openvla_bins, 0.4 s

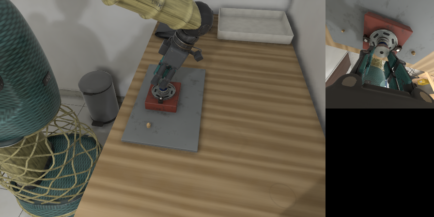R -6 -103 762, -41 56 72, -18 73 -67, 37. Camera 601, -3 -68 -74

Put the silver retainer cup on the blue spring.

128 129 130 128 128 128 71
